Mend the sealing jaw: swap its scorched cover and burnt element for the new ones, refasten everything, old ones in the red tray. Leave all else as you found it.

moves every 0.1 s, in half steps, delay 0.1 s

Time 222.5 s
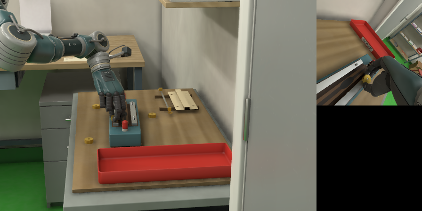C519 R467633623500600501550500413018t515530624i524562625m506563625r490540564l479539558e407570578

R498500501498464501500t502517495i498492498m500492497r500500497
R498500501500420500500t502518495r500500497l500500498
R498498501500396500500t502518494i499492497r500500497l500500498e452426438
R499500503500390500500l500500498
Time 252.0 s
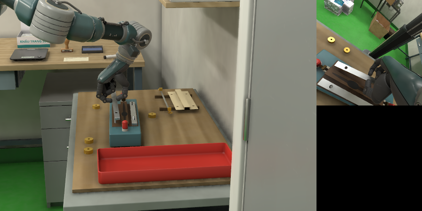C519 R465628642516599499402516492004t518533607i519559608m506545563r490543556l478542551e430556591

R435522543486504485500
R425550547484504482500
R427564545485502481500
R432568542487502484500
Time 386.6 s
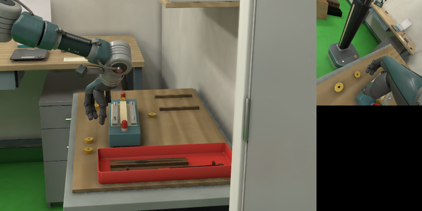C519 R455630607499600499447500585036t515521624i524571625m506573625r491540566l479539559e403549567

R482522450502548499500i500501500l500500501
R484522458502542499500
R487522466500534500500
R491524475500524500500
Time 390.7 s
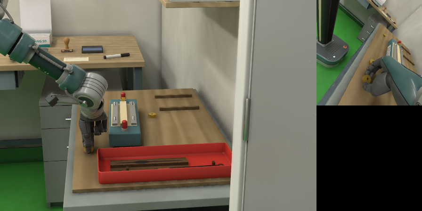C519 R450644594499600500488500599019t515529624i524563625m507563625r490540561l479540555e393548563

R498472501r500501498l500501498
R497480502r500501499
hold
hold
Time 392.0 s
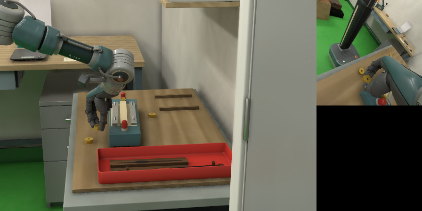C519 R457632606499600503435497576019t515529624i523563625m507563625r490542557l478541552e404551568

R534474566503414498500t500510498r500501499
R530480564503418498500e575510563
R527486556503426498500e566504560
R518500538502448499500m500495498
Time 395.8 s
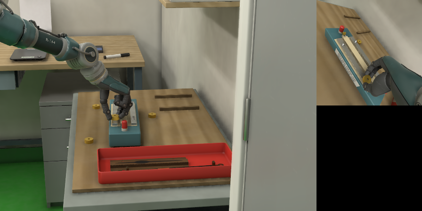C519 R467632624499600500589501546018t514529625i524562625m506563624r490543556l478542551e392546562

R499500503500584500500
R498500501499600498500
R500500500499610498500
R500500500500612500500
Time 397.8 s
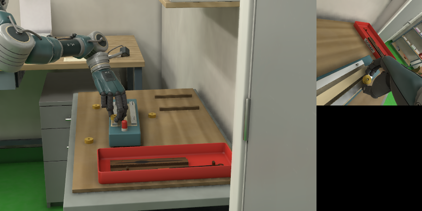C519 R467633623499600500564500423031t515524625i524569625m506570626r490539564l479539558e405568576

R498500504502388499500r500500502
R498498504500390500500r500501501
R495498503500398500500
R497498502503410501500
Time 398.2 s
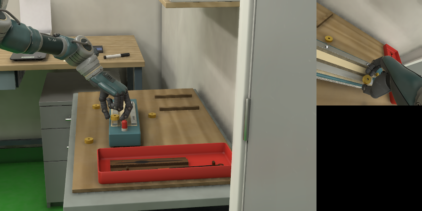C519 R467633624499600499600501493031t515524625i524570625m506570625r490540566l479539559e395553565

R498498501503424501500
R499498503502436499500
R499498503502444499500
R498498501500448500500
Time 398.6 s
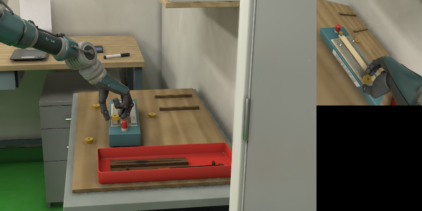C519 R467633624499600499588501548031t515524625i524570625m506570625r490540566l479539559e393546562

R498498501500448500500
R498500504500446500500
R498500504500444500500
R498498504500436500500
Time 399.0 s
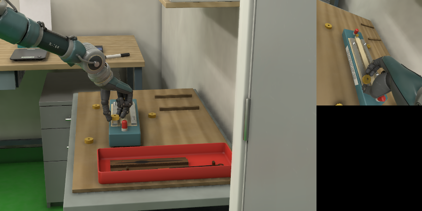C519 R467633624499600499563501577031t515524625i524570625m506570626r490540566l479539559e395545563

R498498504501424502500
R496498505503412501500
R496498505502400499500
R497498502500392500500t500504500i500498501m500496500
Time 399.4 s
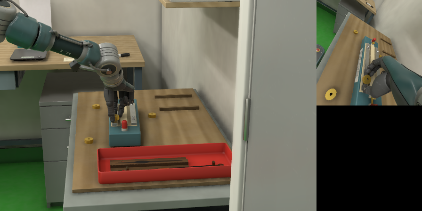C519 R467633624499600500515500599031t515524625i524570625m506570625r490540566l479539559e401550566

R497498502500388500500t500506500i500496501m500495500
R497500502500388500500i500495500m500494500e576520558
R497500502498388501500t500500499i500493500m500494500
R498498501497388499500i500493500m500494500
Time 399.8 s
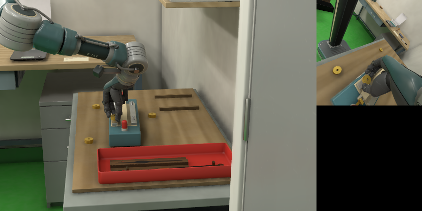C519 R467633624500600501440499580025t516526625i524566626m506565626r490540566l479539559e415557577

R497498499497388499500t499500500i500494500m500494500
R497498499497398499500t499500500i499498499m500497499
R499500498497436499500t500505499i499497498
Rt501509498i499494498m500497498r500500498l500501498
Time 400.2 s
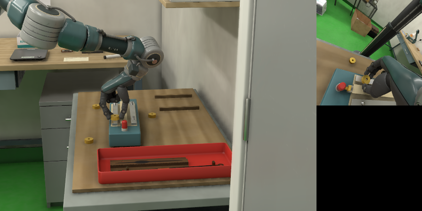C519 R466632624499600501401499514020t515525625i524562626m506559626r490540566l479539559e426558587

Rt501511497i499493498m500496498r500500497l501500497
Rt501510498i499492498m500495498l501501497
R499498498497512499500t502512497i498491497m500494497r500500497l501501498
R497500499499550498500t502517495i498489496m500492496r500500497l500500498e486496483
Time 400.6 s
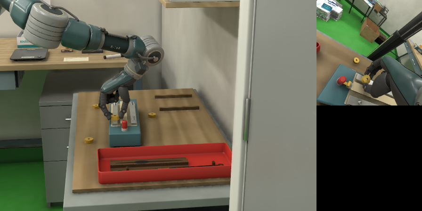C519 R467632624499600501400499503017t515528624i524561626m506559625r491540563l479539557e427558588

R498500501499590498500l500500498
R499498498500610500500t503519494i498488496m500491496r500500497l500500498
R499498498500614500500t504519495l500501498
R497498499499614498500m499490496r499501497l500501498e432484440
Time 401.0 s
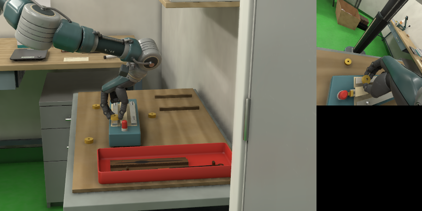C519 R467633624499600500415499553016t513528624i524560625m506558625r491540560l479540554e421558582

R497498499499614498500
R497500499500616500500
R497500499500614500500t506519494i498489497r500501499l500501498
R497498499500604500500
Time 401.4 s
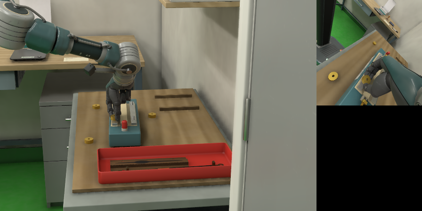C519 R467633624499600500480500598016t513528624i524560625m506558625r490541557l479541552e407554571

R494500499500594500500
R494500499500582500500i498488496r500501499e463464476
R494500502499568498500
R494500502499560498500
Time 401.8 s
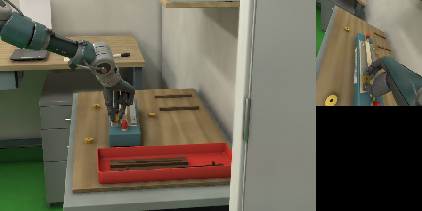C519 R467632624499600499546501589016t514529624i524561626m506558625r490542556l478542551e397547564

R492500503502556499500
R492500503502556499500
R493500504500556500500
R493500504500556500500
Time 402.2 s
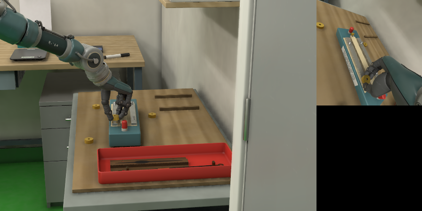C519 R467632623499600499578501563016t515529624i524561626m506558625r490542556l478542550e393545562

R493500504502562499500
R493500504502572499500
R494500506500586500500
R494500506500600500500
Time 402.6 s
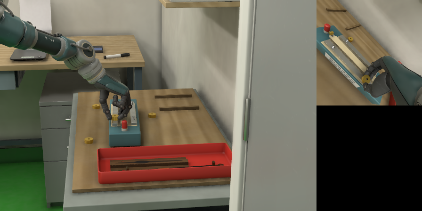C519 R467632623499600499597501523016t515529624i524561626m506558625r490542556l478542550e392549563

R496500505502608499500
R496500505502612499500
R496500505500614500500
R497500507500614500500t504517496i498490497m500493497r500501500e552576569
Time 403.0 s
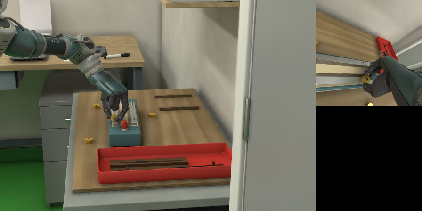C519 R467633623499600500587501450016t515528624i524560626m506557625r490542556l478542550e399562570

R497500507499612498500t502507499i499496499m500497499
R497500507499610498500t501500500i500501500m500501500r500499500e549554571
R496500505500576500500t501499500m500501500r500499500
R498498504500534500500t501498500i500502500m500501500
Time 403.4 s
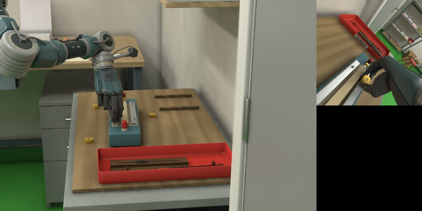C519 R467633623499600500524500403018t514527624i524561626m506559625r490543556l478542550e409577584

Rt501498500i500502500m500501500e507496503
Rt501496499i500505499m500504499
R499500503t500495500i500508499m500510499r500499502l500499501
Rt500498500r500499506l501498505
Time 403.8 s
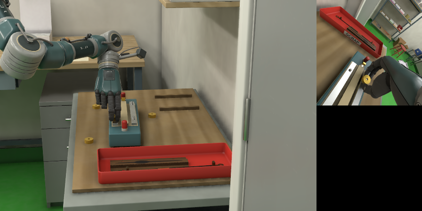C519 R467632623499600500510500400024t515524624i524564626m506562625r490542556l478542550e411577587

R499498503500498500500t500501500i500503500m500505500r500499505l501497505
R498498501500464500500l500499506
R501498502500420500500r500500502
R498498501500394500500r500500502l500500503
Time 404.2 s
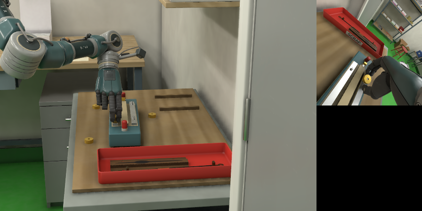C519 R467633623499600500519500402032t515523624i524570625m506570625r490541561l479539556e410576585

R497498502500390500500
R498500504502388499500r500500502e451420432
R498500504502388499500r500500502l500500501
R498498504502390499500
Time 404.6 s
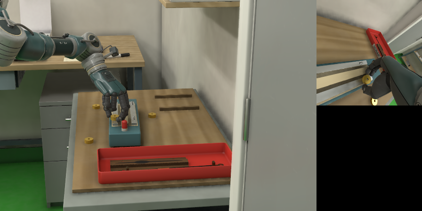C519 R467633623499600499583501444032t515523624i524570625m506570625r490541564l478539559e401563571

R496498505502392499500r500500502
R497500502501402502500
R497500502501416502500
R498500504503430501500
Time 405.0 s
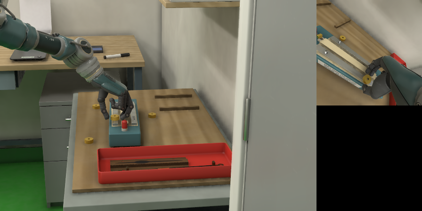C519 R467633624499600499598502517032t515523624i524570625m506570625r490541566l478539560e393549563

R498500501502440499500
R498500501502446499500
R498498501500448500500
R498498501500446500500
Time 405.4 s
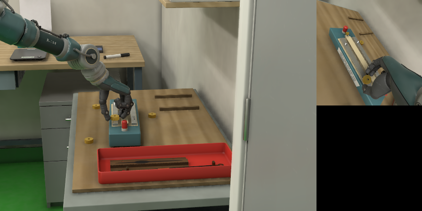C519 R467633624499600500580501559032t515523624i524570625m506570625r490541566l478539560e393545562

R498498504500446500500
R496498505500444500500
R497498507500432500500
R496498505502418499500
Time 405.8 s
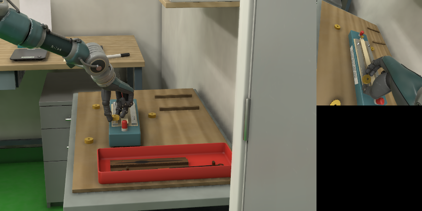C519 R467633624499600499552501585032t515523624i524570625m506570625r490541566l478539560e396546563

R496498505503404501500
R497498502500396500500
R499498503500390500500t500504500i500495500m500496500
R497500502500388500500
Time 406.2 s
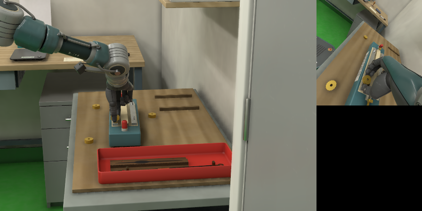C519 R467633624500600500488500599032t515523624i524570625m506570625r490541566l478539560e405553569

R497500502498388501500i500495500m500496500
R496498501498388501500t500498500i500495500m500496500e570510559
R497498499497388499500i500495500m500496500
R497498499497388499500t500499500i500495500m500496500
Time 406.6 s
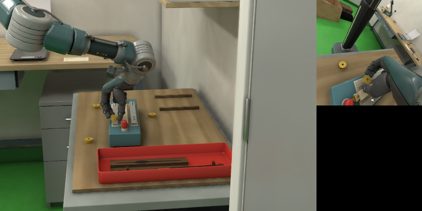C519 R467633624499600501420499560025t515525624i524564625m506565625r490541566l478539560e420558581

R497500499497412499500i500499500m500496500
R500500500497454499500m500496500
Rm500496500
Rt500504499i499496499m500499499
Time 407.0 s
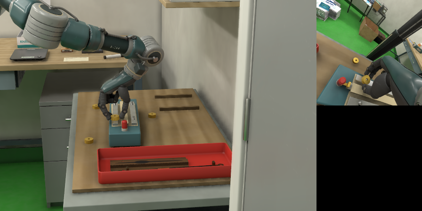C519 R466632624499600501400499504022t515524624i524562626m506560625r490541566l478539560e427558588

Rt501512498i499492498m500496498r500500498l501500498
Rt501519495i498489496m500493496r500500497
R500500500500524500500t502519495i498489496m500491496l501501497
R498500501500568500500i498488496m500490496r500500497e477496477
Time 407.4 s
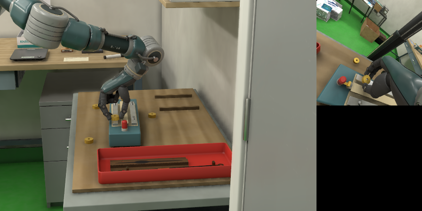C519 R467633624499600500400499504018t515527624i524561626m506560625r490541565l479539558e427558588

R498498501499600498500r500500497l500500498
R498498501499610498500l500500498
R498500501499612498500r499500497l500500498
R498500501500614500500e430482441
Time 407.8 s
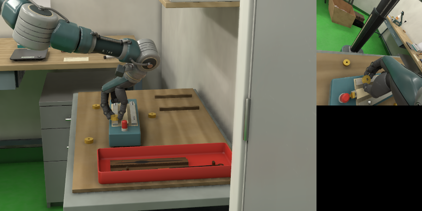C519 R467633624499600500420500560017t514528624i525559625m506560625r491541561l479540555e420558581

R498498501502614499500t505518495r500501497l500501498
R498498501499612498500
R498498501499608498500
R497500499502598499500r500501498l500501498
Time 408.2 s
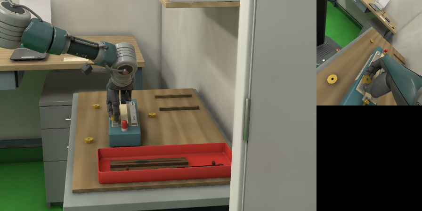C519 R467633624499600499489501599017t514528624i525559625m506560625r490541558l478541553e405553570

R497500499502588499500
R496500501499576498500
R496500501499564498500
R496500501500556500500
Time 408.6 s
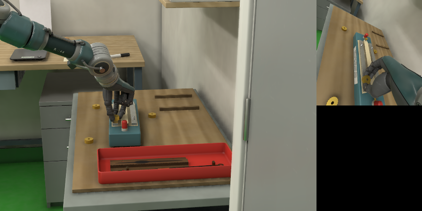C519 R467633624499600499551501586017t514528624i525559625m506560625r490542556l478542551e396547564

R494500502500554500500
R494500502500554500500
R495500503500556500500t505518495r499501499
R495500503500558500500
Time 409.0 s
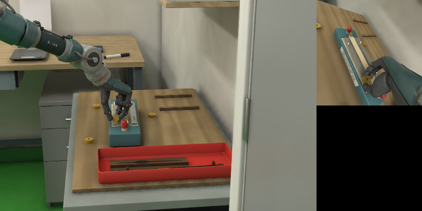C519 R467633624499600500580501559017t514528624i525559625m506560625r490542556l478542551e393546562

R495500503499564498500
R495500503499576498500
R495500503500592500500
R495500503500602500500
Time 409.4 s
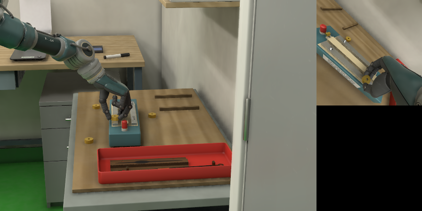C519 R467633623499600500599501516017t515528624i525559625m506560625r490543556l478542551e392550563

R495500503499608498500
R496498505497612499500
R496500505498614501500e556574564
R498500504500612500500t504512497i498493498m500494498
